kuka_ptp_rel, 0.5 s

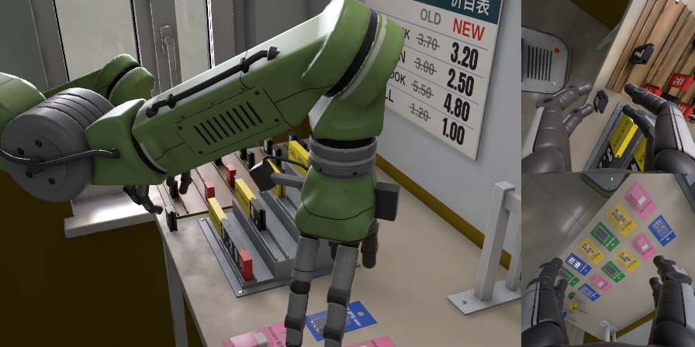R joints 49 -22 85 55 107 163 24, 337 -491 1051, 0 0 -100, 83 56 0, 126, tips 18 -74 147, 18 74 147, -18 74 147, -18 -74 147. L joints -39 -16 21 107 113 134 -3, 375 50 906, 24 16 -96, 94 21 27, 45, tips 19 30 147, 18 -31 146, -18 -30 147, -18 31 147. Torso joints 808. Base. Camera 30 -833 1429, 48 75 -46, 84 -55 -2

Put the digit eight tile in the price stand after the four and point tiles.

R: PTP_REL {A1 0.03, A2 -0.12, A3 0.42, A4 -0.25, A5 -0.13, A6 0.15, A7 -0.17}
L: PTP_REL {A1 0.89, A2 2.89, A3 6.52, A4 -10.13, A5 -9.33, A6 11.63, A7 -27.18}
SET_torso({t1 -1.2})
